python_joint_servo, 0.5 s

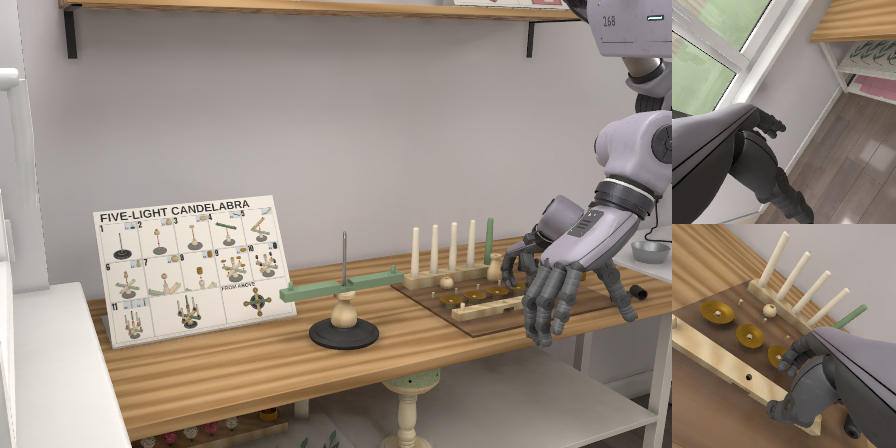R joints -49 9 82 -52 -39 124, 36 -410 64, -1 2 -100, 28 -96 -2, 42, tips 15 18 124, 23 75 125, 5 75 125, -11 40 66, -27 37 59. L joints -22 10 132 0 -82 0, 317 326 303, -15 17 -97, -99 4 16, 96, tips 15 12 123, 26 -105 124, 5 -106 125, -16 -106 122, -40 -102 103. Torso joints 790. Base. Camera 735 995 618, -17 -95 -26, -98 17 0
right.servo_j([-0.849, 0.155, 1.428, -0.900, -0.676, 2.160])
right.gripper.move(0.042)
right.move_thumb(0.015, 0.018, 0.124)
right.move_index(0.023, 0.075, 0.125)
right.move_middle(0.005, 0.075, 0.125)
right.move_ring(-0.011, 0.040, 0.066)
right.move_little(-0.027, 0.037, 0.059)
left.servo_j([-0.385, 0.176, 2.307, 0.003, -1.430, 0.002])
left.gripper.move(0.096)
left.move_thumb(0.015, 0.012, 0.123)
left.move_index(0.026, -0.105, 0.124)
left.move_middle(0.005, -0.106, 0.125)
left.move_ring(-0.016, -0.106, 0.122)
left.move_little(-0.040, -0.102, 0.103)
torso.move(0.790)
base.move(0.000, 0.000, 0.000)

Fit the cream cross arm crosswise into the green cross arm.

right.servo_j([-0.786, 0.139, 1.285, -1.026, -0.642, 2.293])
right.move_middle(0.005, 0.076, 0.125)
right.move_ring(-0.012, 0.041, 0.065)
right.move_little(-0.027, 0.038, 0.059)
